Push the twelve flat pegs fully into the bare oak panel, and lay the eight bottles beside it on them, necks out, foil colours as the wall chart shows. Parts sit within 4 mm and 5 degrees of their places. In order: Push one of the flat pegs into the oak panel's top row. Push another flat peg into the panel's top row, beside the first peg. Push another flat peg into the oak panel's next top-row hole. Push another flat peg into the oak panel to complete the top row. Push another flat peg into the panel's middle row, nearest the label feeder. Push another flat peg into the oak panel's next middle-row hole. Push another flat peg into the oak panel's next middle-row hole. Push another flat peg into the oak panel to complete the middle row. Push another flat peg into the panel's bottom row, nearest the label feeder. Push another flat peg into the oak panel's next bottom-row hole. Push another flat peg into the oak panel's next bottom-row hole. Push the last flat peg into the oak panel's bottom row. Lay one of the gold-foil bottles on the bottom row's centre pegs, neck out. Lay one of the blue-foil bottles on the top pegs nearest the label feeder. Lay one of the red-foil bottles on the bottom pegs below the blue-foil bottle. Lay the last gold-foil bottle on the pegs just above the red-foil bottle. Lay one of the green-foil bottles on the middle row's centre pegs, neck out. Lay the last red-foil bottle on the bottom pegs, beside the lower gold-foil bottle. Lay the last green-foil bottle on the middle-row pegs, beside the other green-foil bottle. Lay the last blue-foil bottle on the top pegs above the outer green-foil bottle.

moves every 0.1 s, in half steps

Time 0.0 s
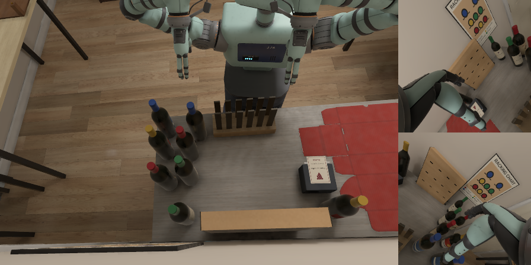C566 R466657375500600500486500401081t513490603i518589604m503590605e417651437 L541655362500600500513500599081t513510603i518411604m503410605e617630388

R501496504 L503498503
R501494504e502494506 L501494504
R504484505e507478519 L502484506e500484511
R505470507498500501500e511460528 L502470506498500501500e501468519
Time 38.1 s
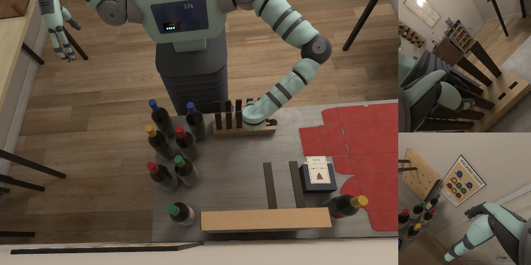C566 R400613363500600500502500400081t513490603i518589604m503590605e356591442 L520743368500600500502500400009t513473605i517451606m503451606e568669387

Lt500494500i500507500m500506500
Lt500494499i500507499m500506499
Lt500496499i500503499m501502499
Lt500495498i500503498
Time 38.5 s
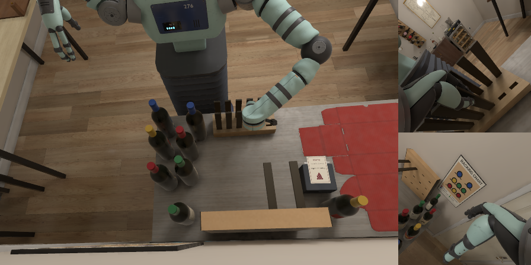C566 R400613363500600500502500400081t513490603i518589604m503590605e356591442 L520743368500600500502500400005t513471605i517454606m503454606e568669387

L499494502
L499474502m500501499
L500452500
L503436495498500499500
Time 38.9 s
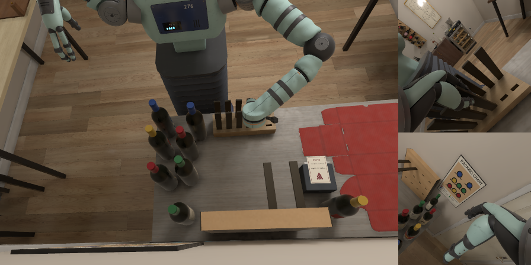C566 R400613363500600500502500400081t513490603i518589604m503590605e356591442 L520736368500600499502499400005t513471605i518454606m504453606e569665387

L503432487494500499500
L503446477482500500500
L503462469471500499500
L503474469467502497500
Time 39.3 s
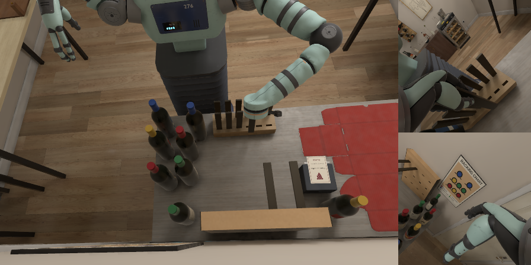C566 R400613363500600500502500400081t513490603i518589604m503590605e356591442 L521725361501598483502483402005t513471605i518454606m503453606e572658388

L502480473465502500500
L500482473465500500500
L500484473465500500500
L498486472465502498500
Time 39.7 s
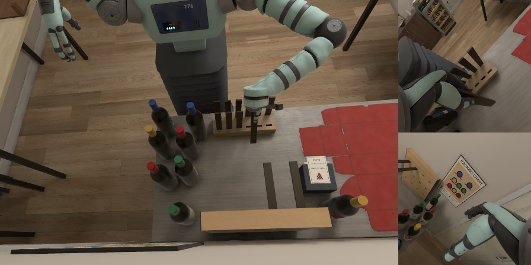C566 R401613363500600500502500400081t513490603i518589604m503590605e356591442 L521722354501590457501457410005t513471605i518454606m503453606e575656391

L496486472465502498500
L494486473465500500500
L494488473465500500500
L491488471465502498500
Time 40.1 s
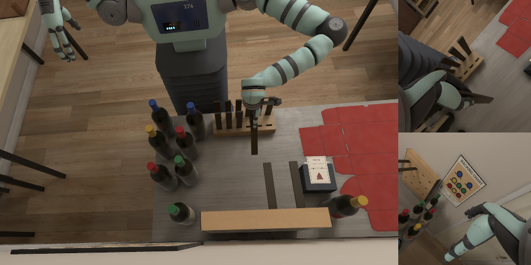C566 R400613363500600500502500400081t513490603i518589604m503590605e356591442 L520719346502576435500435424005t513471605i518454606m503453606e576657393

L489488472465502498500t501495498
L487490472465502500500
L487490472465502500500
L486492475465500498500
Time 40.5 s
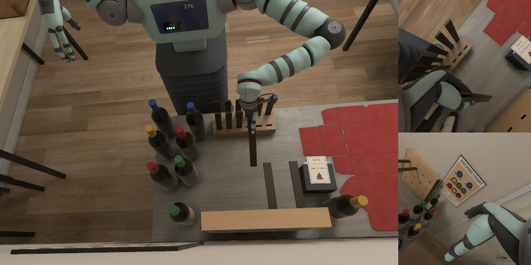C566 R400613363500600500502500400081t513490603i518589604m503590605e356591442 L517717339501556417498417444006t513472604i518454606m503453605e576660394

L484492473465500498500
L482492473465502500500
L482492473465502500500
L484492475463502498500
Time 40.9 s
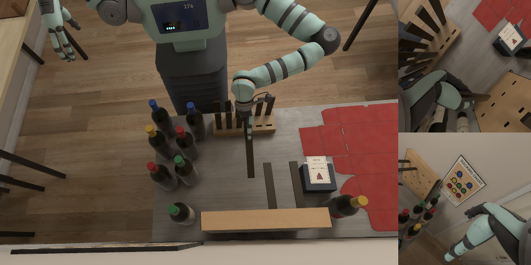C566 R400613363500600500502500400081t513490603i518589604m503590605e356591442 L513715331501532405497405468006t513472604i518454606m503453605e575666393

L484492475463500498500
L484490473465500498500
L484490473465502498500
L484492473465502498500
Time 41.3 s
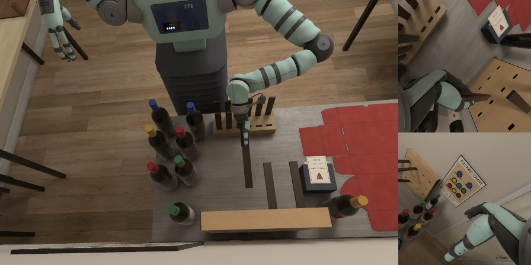C566 R400613363500600500502500400081t513490603i518589604m503590605e356591442 L510713324500506400496400494006t513472604i518454606m503453605e572673393

L485490473463500500500
L485490471465500500500
L485488469467502499500
L486488466473502498500
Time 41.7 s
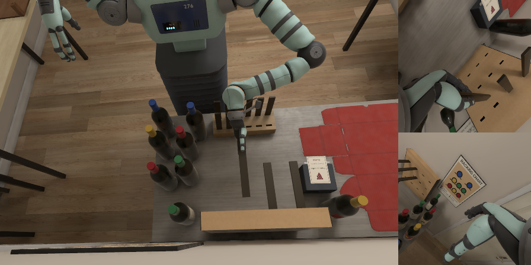C566 R400613363500600500502500400081t513490603i518589604m503590605e356591442 L506710317499481402496402519006t513472604i518454606m503453605e568680392

L490490463481500498500
L493494469
L499496476
L500496484
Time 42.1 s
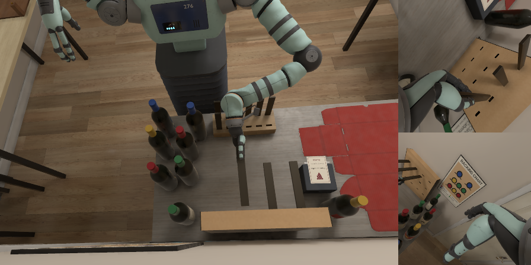C566 R400613363500600500502500400081t513490603i518589604m503590605e356591442 L505709310500475403495403525006t513472604i518454606m503453605e565681389

L502498489
hold
hold
hold
hold
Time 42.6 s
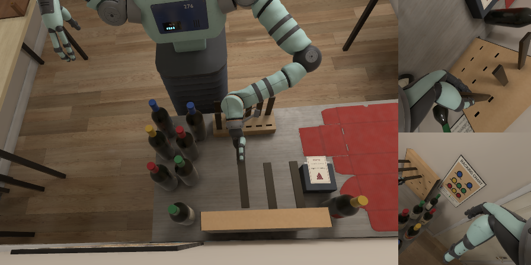C566 R400613363500600500502500400081t513490603i518589604m503590605e356591442 L505709309499475403495403525006t513472604i518454606m503453605e564680388

L500488498499500504500
L499482494498500509500
L499486494
L501492494
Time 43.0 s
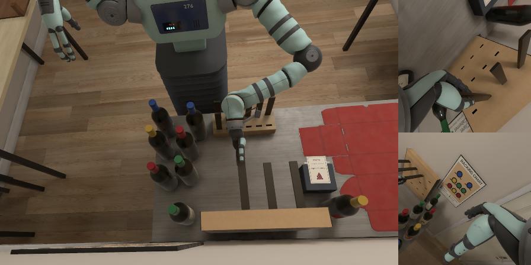C566 R400613363500600500502500400081t513490603i518589604m503590605e356591442 L505707307500475403499403525006t513472604i518454606m503453605e564680388

hold
hold
hold
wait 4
L500498500
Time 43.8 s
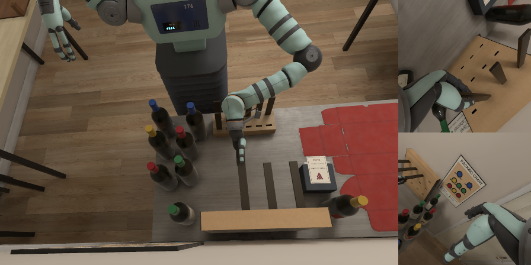C566 R400613363500600500502500400081t513490603i518589604m503590605e356591442 L505707307500475403499403525006t513472604i518454606m503453605e564679388

L499498496
L500498490
L501496487
L501496494
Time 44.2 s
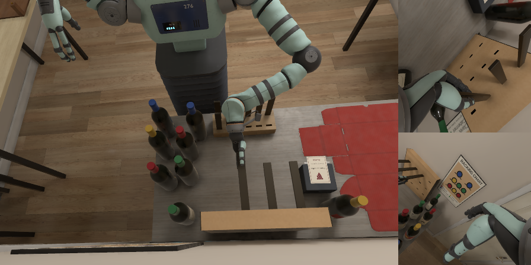C566 R400613363500600500502500400081t513490603i518589604m503590605e356591442 L505707304500475403499403525006t513472604i518454606m503453605e563679387

hold
hold
L502502491496502499500t502492498i500504498
L503508479492502500500t502488497i500507498m500503499
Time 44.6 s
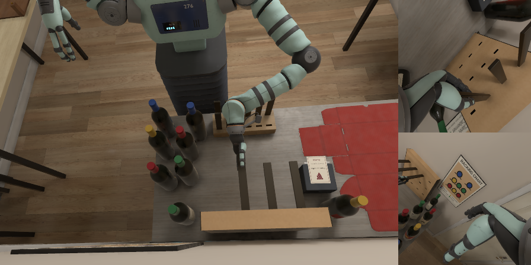C566 R400613363500600500502500400081t513490603i518589604m503590605e356591442 L505708303500473404498404527005t514471604i518454605m503453605e563679387

L503504470t502485495i499509496m500504498
L503500469i499510496
L501496471m500505498
L499496478t501489497i500507498m500503499
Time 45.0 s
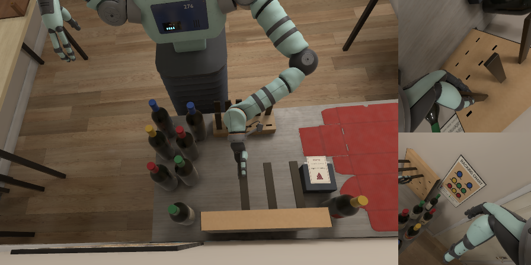C566 R400613363500600500502500400081t513490603i518589604m503590605e356591442 L506708295500471404499404529004t514470604i518454605m503453605e560679384

L499496488t500496499i500502499m500501500
L501496494t500501500i499500500m500499500
Lt500501500i499498500m500498500
Lt500501500i500498500m500498500
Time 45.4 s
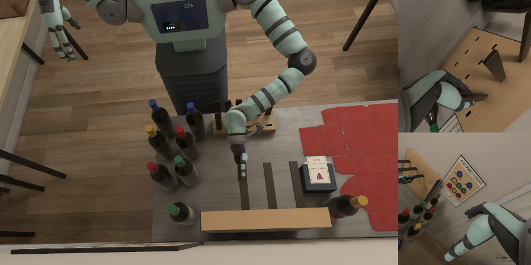C566 R400613363500600500502500400081t513490603i518589604m503590605e356591442 L506708294500471404499404529008t514472605i517452606m503452605e559679383

Lt500502500i500497500m500497500
Lt500506500i500493500m500493500
L501496504t500510500i500490500m500490500
L501496531
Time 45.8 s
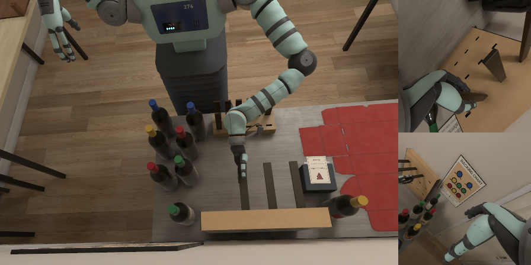C566 R400613363500600500502500400081t513490603i518589604m503590605e356591442 L506708294500471404499404529023t514479605i518444606m503444605e559679383

L500496562t499503500
L498498582504502499500
L499498593510502500500t499498500
L500498580519502502500
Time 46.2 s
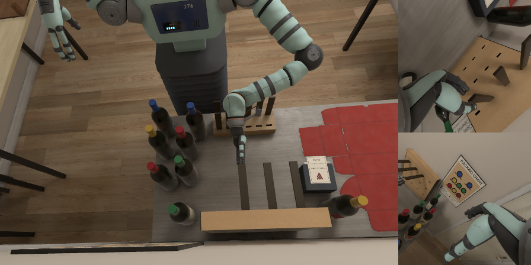C566 R400613363500600500502500400081t513490603i518589604m503590605e355591442 L505709312498477403499403523027t513480605i518441606m503441605e566680390

L501498559529502501500
L503500547535502500500
L502500543535502500500
L503500538535500500500
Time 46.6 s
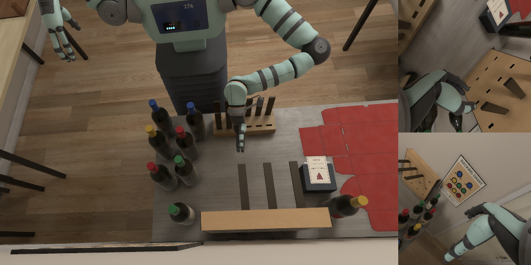C566 R400613363500600500502500400081t513490603i518589604m503590605e356591442 L506710322497503400500400497026t513480605i518441606m503441605e570675392

L503502538535500502500
L503500538535502502500
L503500538535502502500
L502502536535500500500
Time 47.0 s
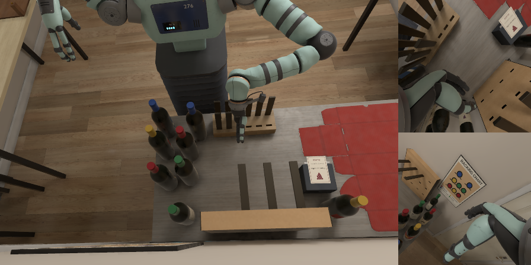C566 R400613363500600500502500400081t513490603i518589604m503590605e356591442 L507712331496528404501404471026t513480605i518441606m503441605e572669391

L502502534537500500500
L502500534537500502500
L502500534535500502500
L502502534535498500500
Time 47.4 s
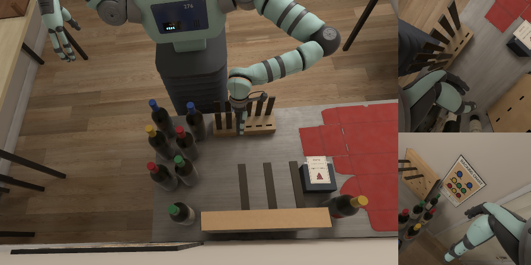C566 R400613363500600500502500400081t513490603i518589604m503590605e356591442 L507714338496553415502415447026t513480605i518441606m503441605e573663390

L501502533537498500500
L501502533537500500500
L501502533537500500500
L501502533537498500500
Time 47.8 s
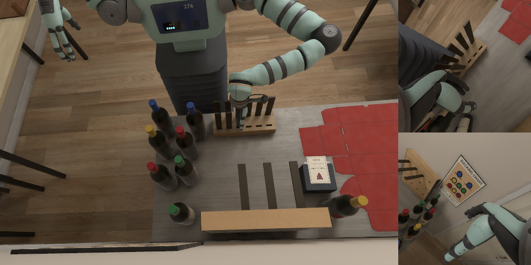C566 R400613363500600500502500400081t513490603i518589604m503590605e356591442 L507716346496574433502433426026t513480605i518441606m503441605e571658388

L501504533535498500500
L501504533535500500500
L501504531537500500500
L501504531536500498500
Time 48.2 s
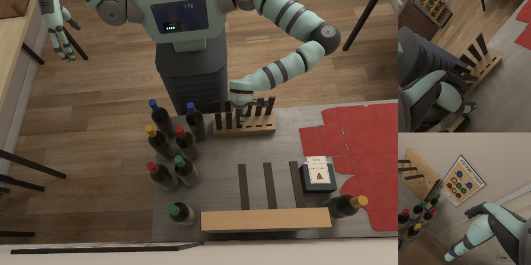C566 R400613363500600500502500400081t513490603i518589604m503590605e356591442 L508718353497589455502455411026t513480605i518441606m503441605e569656385

L501504531534500498500
L503506530534498498500
L500508529534498498500
L501510531534500498500
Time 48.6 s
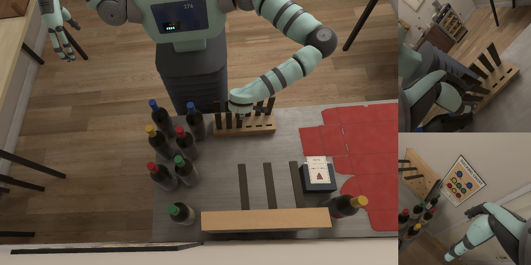C566 R400613363500600500502500400081t513490603i518589604m503590605e356591442 L508720361498598480503480402026t513480605i518441606m503441605e566656383

L503510532533500499500
L502516534528500498500
L502524534520500497500
L501518522512500499500
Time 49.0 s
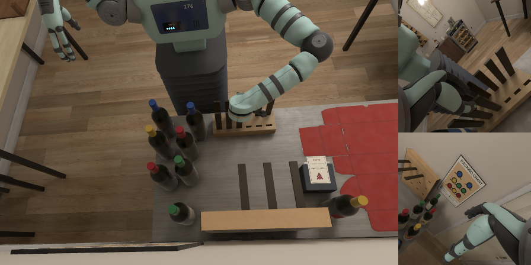C566 R400613363500600500502500400081t513490603i518589604m503590605e356591442 L508725368500600499503499400026t513480605i518441606m503441605e564658381

hold
L501498504
hold
L500498502
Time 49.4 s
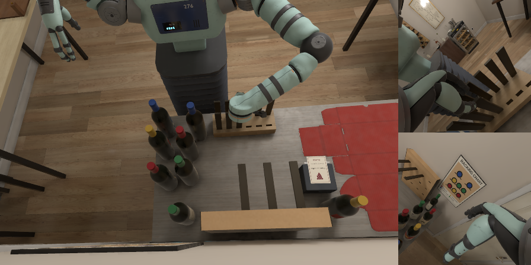C566 R400613363500600500502500400081t513490603i518589604m503590605e356591442 L508725368500600500502500400026t513480605i518441606m503441605e564659381

L500516502
L500538502
L500552502
L500556500
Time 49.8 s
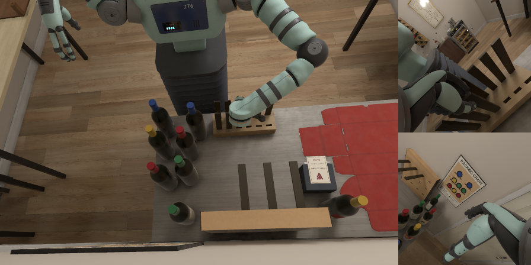C566 R400613363500600500502500400081t513490603i518589604m503590605e356591442 L508734368500600501502501400026t513480605i518441606m503441605e563664381

L500552502
L500542502
L500524502
hold
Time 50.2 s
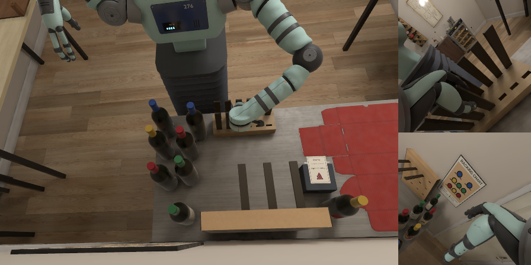C566 R400613363500600500502500400081t513490603i518589604m503590605e356591442 L509743368500600501502501400026t513480605i518441606m503441605e561671382

hold
Lt500497500i500503500m500502500
Lt500494500i500506500m500505500
Li500506500m500505500
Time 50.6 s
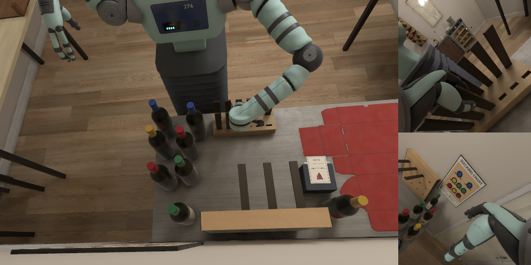C566 R400613363500600500502500400081t513490603i518589604m503590605e356591442 L508742368500600500502500400019t513476605i518445606m503444605e561671382

Lt500494500i500506500m500506500
Lt500494500i500506500m500506500
Lt500495500i500506500m500506500
Lt500494500i500507500m500506500
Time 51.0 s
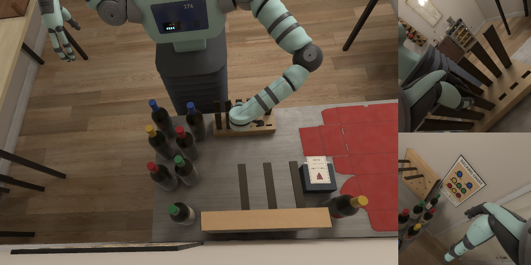C566 R400613363500600500502500400081t513490603i518589604m503590605e356591442 L509742368500600500502500400007t513470605i518451606m503451606e561671382

Lt500494500i500507500m500506500
Lt500497499i500503499m500501499
Lt501493498i500505498m501501499
L500498502t501493497i500503498
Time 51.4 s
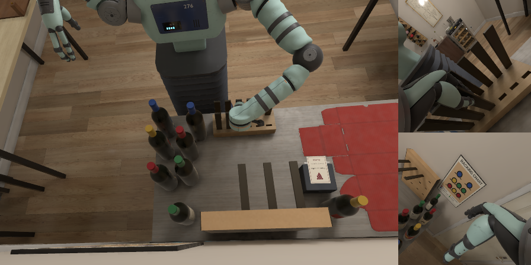C566 R400613363500600500502500400081t513490603i518589604m503590605e356591442 L509742368500600500502500400005t513471606i518455606m503453605e561671382

L500480502i500502498m500501499
L500456502i499502498
L500436500498500499500
L499426494494500499500
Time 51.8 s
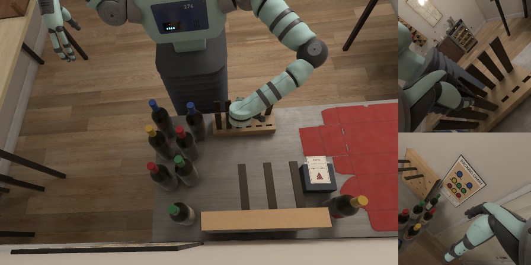C566 R400613363500600500502500400081t513490603i518589604m503590605e356591442 L509732368500600498503498400005t512471605i517455606m503453605e563665381

L499432486484500500500
L497448478473502500500
L496462474467502499500
L494470475465500500500
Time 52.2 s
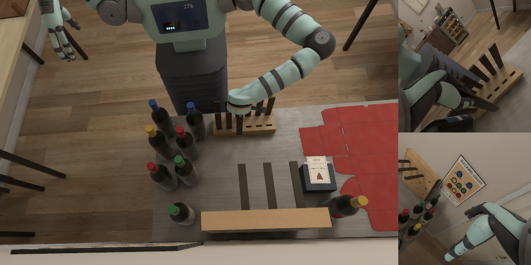C566 R400613363500600500502500400081t513490603i518589604m503590605e356591442 L508722362500597477502477403005t512471605i517455606m503453605e566657382

L492474475465500500500
L492476475465500498500
L490480476465500498500
L486482475467502499500
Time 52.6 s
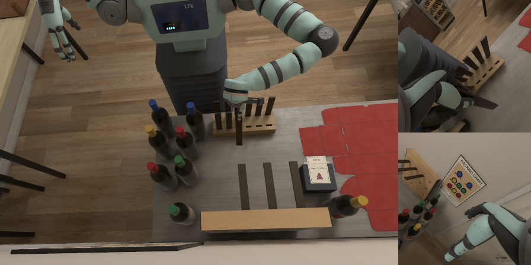C566 R400613363500600500502500400081t513490603i518589604m503590605e356591442 L506717355501588452501452412005t512471605i517456606m503453605e567655383

L484484475465502500500
L484484473465500500500
L482486473465500500500
L480488474463502498500
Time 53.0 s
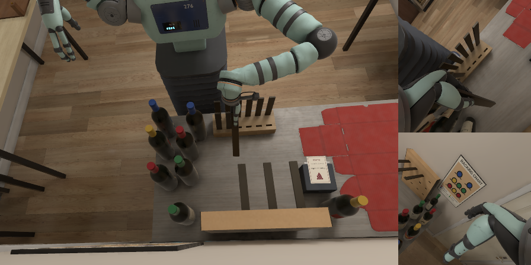C566 R400613363500600500502500400081t513490603i518589604m503590605e356591442 L502714347501572431500431428005t512472605i517456606m503453605e566656382

L480490474463502498500
L480492474465500500500
L480492474465500500500
L478492474465502500500
